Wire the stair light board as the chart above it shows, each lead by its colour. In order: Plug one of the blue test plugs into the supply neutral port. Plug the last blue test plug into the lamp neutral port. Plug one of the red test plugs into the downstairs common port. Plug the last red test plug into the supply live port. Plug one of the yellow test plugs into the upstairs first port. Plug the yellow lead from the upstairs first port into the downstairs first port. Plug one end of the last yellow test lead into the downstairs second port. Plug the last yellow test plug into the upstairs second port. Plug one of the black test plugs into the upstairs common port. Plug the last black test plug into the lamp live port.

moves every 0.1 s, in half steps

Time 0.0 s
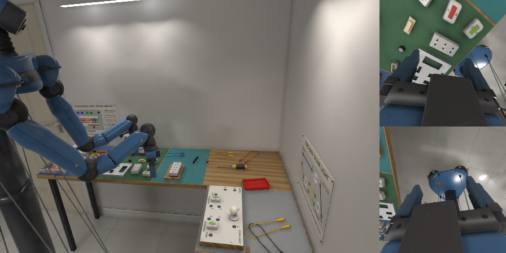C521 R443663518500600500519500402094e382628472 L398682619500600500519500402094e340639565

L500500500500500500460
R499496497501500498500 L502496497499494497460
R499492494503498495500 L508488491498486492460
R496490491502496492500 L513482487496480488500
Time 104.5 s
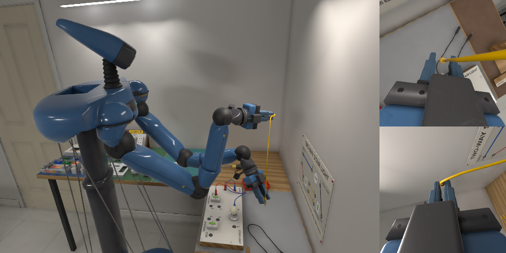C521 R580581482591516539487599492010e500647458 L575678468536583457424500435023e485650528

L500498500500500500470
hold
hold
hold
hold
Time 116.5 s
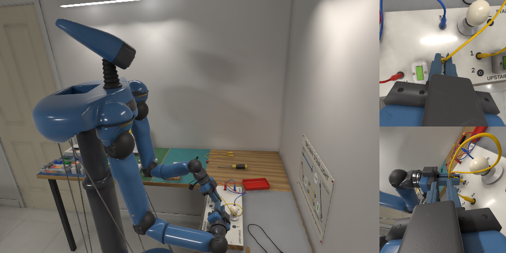C521 R525687477515503599563577488019e441680447 L527706504550583477456501410010e432681556

L500504500
L500512500
L499520502503500503500
L497526501502500505500
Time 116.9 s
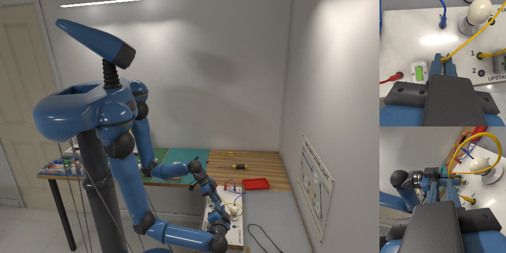C521 R525687477515503599563577488019e441680447 L527708504550584477456502410010e432681556

L497532503504500506500
L495532502
L494524504501500507500
hold
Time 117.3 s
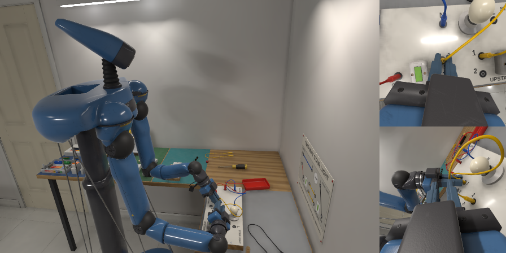C521 R525687477515503599563577488019e441680447 L527709504550584477456501410010e431681556

hold
hold
L497510501503500503500
L500498500500500500500
L501496498
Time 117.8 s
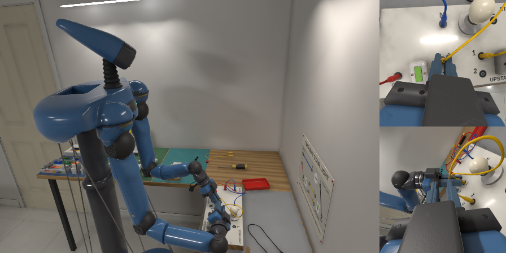C521 R525687477515503599563577488019e441680447 L527709504550584477456501410010e431681556

hold
hold
hold
hold
L500496500500500500510
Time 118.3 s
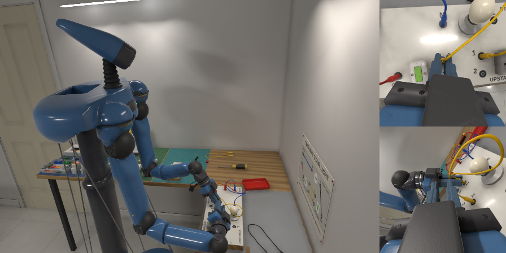C521 R525687477515503599563577488019e441680447 L527709504549584477456501410010e431681556

L500496500501500498509
L500496500499500497500
hold
hold
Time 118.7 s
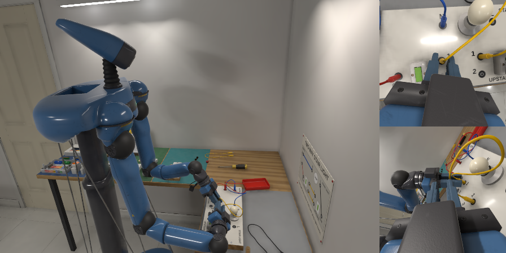C521 R525687477515503599563577488019e441680447 L527708504550583477456501410020e431681556

hold
L497488503
L490462504501500503500
R501498503498498499500 L486440514498496504500
